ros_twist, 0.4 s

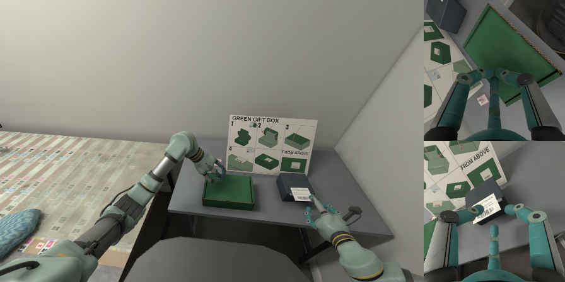R 434 -364 95, 91 -3 -42, -38 -52 -77, 44, tips 0 -30 147, 26 15 147, -26 15 147. L 512 12 118, 3 -58 -81, -94 26 -22, 6, tips 0 11 147, 10 -6 146, -10 -5 146. Base. Head 6 41. Camera 108 7 681, 75 8 -66, 10 -99 0

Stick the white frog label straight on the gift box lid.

right_twist: {linear: {x: 0.052, y: 0.000, z: -0.028}, angular: {x: 0.00, y: 0.00, z: 0.00}}
right_gripper: {position: 0.044}
right_thumb: {thumb_x: 0.000, thumb_y: 0.000, thumb_z: 0.000}
right_index: {index_x: 0.000, index_y: 0.000, index_z: 0.000}
right_middle: {middle_x: 0.000, middle_y: 0.000, middle_z: 0.000}
left_twist: {linear: {x: 0.000, y: 0.000, z: 0.000}, angular: {x: 0.00, y: 0.00, z: 0.00}}
left_gripper: {position: 0.006}
left_thumb: {thumb_x: 0.000, thumb_y: 0.000, thumb_z: 0.000}
left_index: {index_x: 0.000, index_y: 0.000, index_z: 0.000}
left_middle: {middle_x: 0.000, middle_y: 0.000, middle_z: 0.000}
cmd_vel: {linear: {x: 0.000, y: 0.000}, angular: {z: 0.000}}
head: {pan: 0.00, tilt: 0.00}
